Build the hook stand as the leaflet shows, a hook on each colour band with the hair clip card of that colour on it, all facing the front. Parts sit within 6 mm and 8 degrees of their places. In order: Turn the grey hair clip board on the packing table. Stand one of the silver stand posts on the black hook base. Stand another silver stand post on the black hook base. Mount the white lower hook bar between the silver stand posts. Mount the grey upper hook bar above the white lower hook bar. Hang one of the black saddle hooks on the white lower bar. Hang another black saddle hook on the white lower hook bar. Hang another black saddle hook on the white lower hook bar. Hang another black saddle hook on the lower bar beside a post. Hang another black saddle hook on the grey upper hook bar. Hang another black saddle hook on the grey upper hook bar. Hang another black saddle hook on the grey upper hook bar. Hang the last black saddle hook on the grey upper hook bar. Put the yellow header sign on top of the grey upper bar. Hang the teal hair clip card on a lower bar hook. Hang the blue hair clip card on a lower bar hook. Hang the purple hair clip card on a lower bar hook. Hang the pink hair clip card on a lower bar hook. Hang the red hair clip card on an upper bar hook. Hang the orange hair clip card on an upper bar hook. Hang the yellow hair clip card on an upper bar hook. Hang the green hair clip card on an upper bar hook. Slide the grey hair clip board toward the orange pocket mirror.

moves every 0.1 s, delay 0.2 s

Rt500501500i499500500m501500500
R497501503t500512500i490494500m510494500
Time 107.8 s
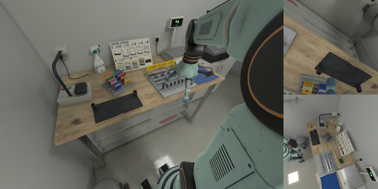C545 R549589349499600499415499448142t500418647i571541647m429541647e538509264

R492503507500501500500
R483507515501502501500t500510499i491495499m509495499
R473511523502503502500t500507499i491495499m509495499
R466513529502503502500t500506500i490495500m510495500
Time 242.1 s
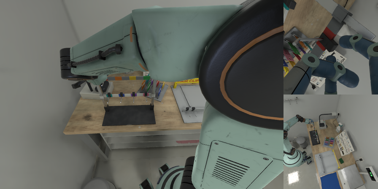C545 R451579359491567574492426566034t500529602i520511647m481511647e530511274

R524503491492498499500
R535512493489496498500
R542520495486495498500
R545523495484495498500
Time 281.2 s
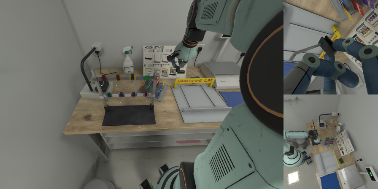C545 R547572375504593537498463593024t500529602i511506647m483507649e539509264

R456485506510502494500
R460492498511502497500
R465501490511501501500
R470511482512500505500
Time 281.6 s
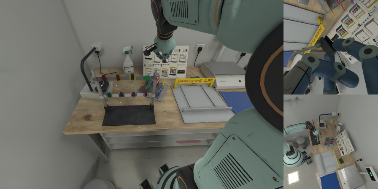C545 R526563379517586549495451587024t500529602i511506647m483507649e540509264

R475518476513500508500
R480521473513499509500
R484522474511499509500
R489517481508499507500
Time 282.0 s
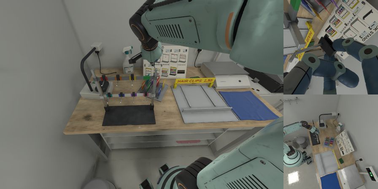C545 R511567371513574566500434575024t500529602i511506647m483507649e548508253

R493510489504499504500
R497505495501500502500
hold
R500500500500500501500
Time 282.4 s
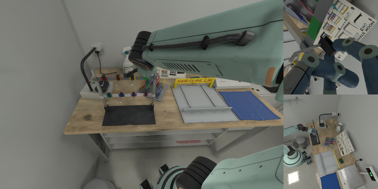C545 R507573364506568573504427568024t500529602i511506647m483507649e552509249

hold
hold
R500501500500500499500
R499502501
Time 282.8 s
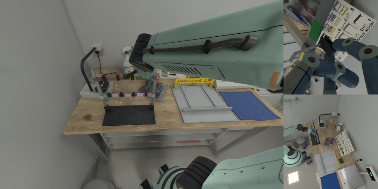C545 R507574364506568573506426568024t500529602i511506647m483507649e553509249

R498503501501501498500
R497504500502502497500
R497506500502502497500
R498508500501502498500
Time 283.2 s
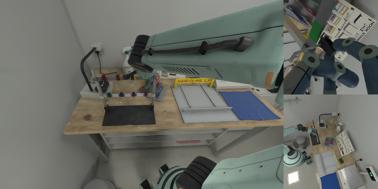C545 R506574364507567574505426567024t500529602i511506647m483507649e552509250

R499511500
R500513500
R500510500
R500506500
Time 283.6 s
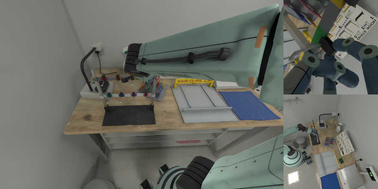C545 R506578364511566575504425566024t500529602i511506647m483507649e551508253

R500503500
hold
hold
Ri503502500m498501500
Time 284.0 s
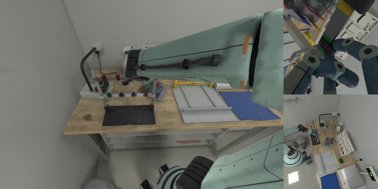C545 R506581364511566575504425566024t500529602i511506647m483507649e551508254

Rm496502500
Ri503502500
Ri503502500
Rm500501499
Ri503502499m500502499
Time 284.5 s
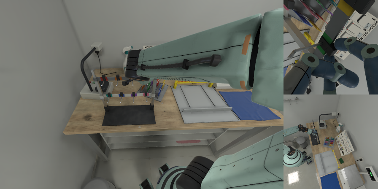C545 R506581364511566575504425566029t500529602i514508647m480509649e551508254

Ri504502500m500503499
Ri504502500m500502499
Ri503502501m500501499
hold
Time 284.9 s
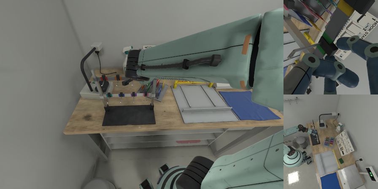C545 R506581364511566575504425566031t500529602i517510646m480510648e551508254

hold
hold
R500497498t500488520i499500500m501500500
R499494495t500453543i501500500m500500499
R498489491t500452539
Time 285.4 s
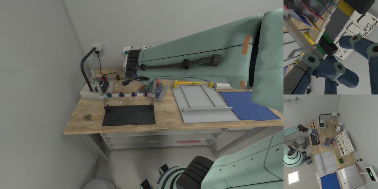C545 R506581364511566575504425566033t500529602i519511647m480511647e551508254

R498486488t500466522i501500500
R499488490t500486505
R499492494
R499497497
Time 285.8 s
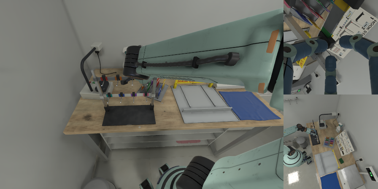C545 R505577360511566575504425566026t500483645i520511647m480511646e554509252

Rt500498501
Rt500498501
hold
R500499500
R500493501e500494500
R500485501e500486500
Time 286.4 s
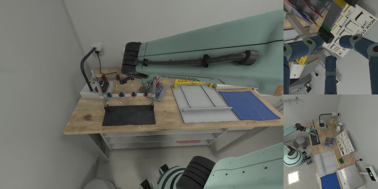C545 R505575358511566575504425566030t500477646i520511647m480511646e555509251

R499478501501500500500e500479500
R499477501e500477500
R500481501e499477501
R501488500e498481501
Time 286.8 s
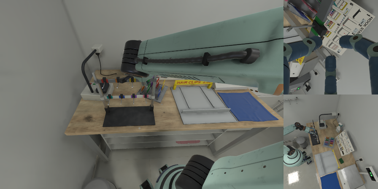C545 R504573359511565575504424565030t500477646i520511647m480511646e555508251

R500497499499500500500
hold
hold
hold
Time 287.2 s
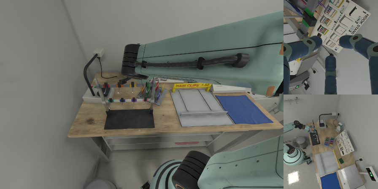C545 R504576359511565575504424565030t500477646i520511647m480511646e555509251

hold
hold
B498497500
B495492500
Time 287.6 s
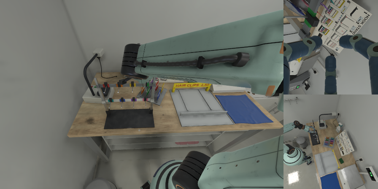C545 R504576359511565575504424565030t500477646i520511647m480511646e555509251

B492486500
R503500500500500500500 B490482500
B487477500
B484473500
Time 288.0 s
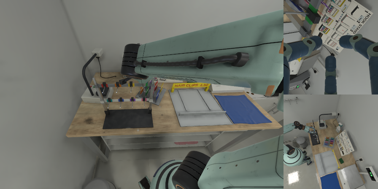C545 R504576359512565575504424565030t500477646i520511647m480511646e556509252

B482470500
B481467500
B480465500
B479464500
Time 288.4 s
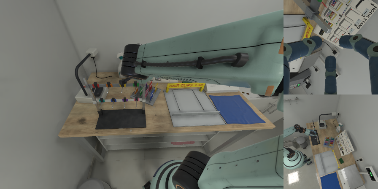C545 R504576359512565575504424565030t500477646i520511647m480511646e557509252

B480465500
B480465500
B480466500
B482468500
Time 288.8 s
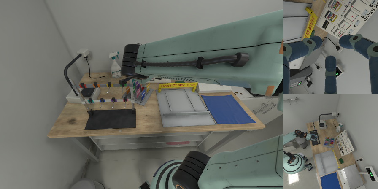C545 R504576359512565575504424565030t500477646i520511647m480511646e554509251

B484472499
B485475499
B488479500
B490483500
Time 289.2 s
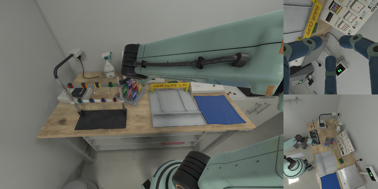C545 R504576359511565575504425565030t500477646i520511647m480511646e554509251

B493489500
B496494500
hold
hold
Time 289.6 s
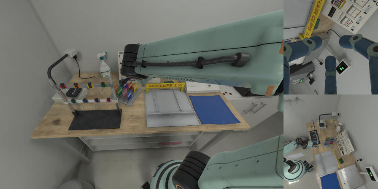C545 R504576359511565575504425566030t500477646i520511647m480511646e554509251

hold
hold
hold
R503504505498500501500
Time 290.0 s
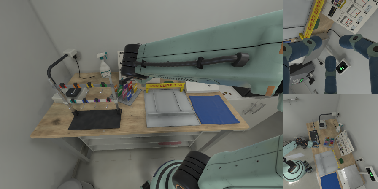C545 R504576359512565575504425565030t500477646i520511647m480511646e555509251

R507509512495499502500
R513516521491498504500
R518522530488497505500
R522525535487497506500
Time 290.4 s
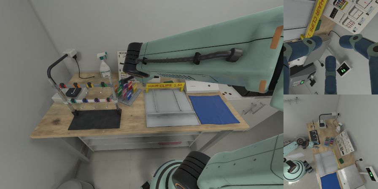C545 R506578362510568572504427568030t500477646i520511647m480511646e553509252

R523527537486497507500
R524528538486496507500
R525529538487496507500
R525530536488496507500
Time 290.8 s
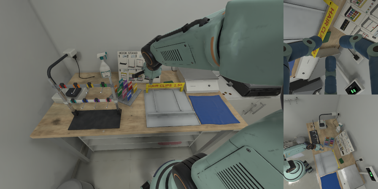C545 R515589376500582557508443582030t500477646i520511647m480511646e541508262

R525530535489495507500
R525531535489495507500
R525532534490495507500
R525532534490495507500
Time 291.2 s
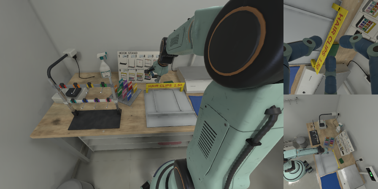C545 R525602391488591540508461592030t500477646i520511647m480511646e538512285

R525531533490496506500
R526532533490496506500
R526532534491496507500
R526532535491496507500
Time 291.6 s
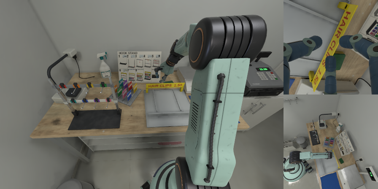C545 R536617406475594523504477597030t500477646i520511647m480511646e543523311

R525531533491496506500
R522528530491496506500
R518524525493497505500
R513517517496498504500
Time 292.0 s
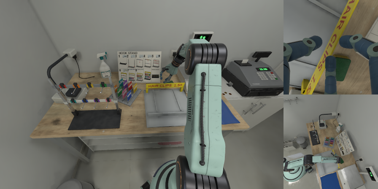C545 R547630420465593507499492600030t500477646i520511647m480511646e553545334

R507510510498499502500
R503504505499499501500
hold
hold
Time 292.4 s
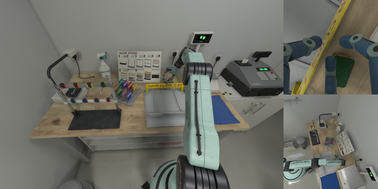C545 R553638428459591498496501600030t500477646i520511647m480511646e560566345

hold
R500503499
R500509499
R501516499
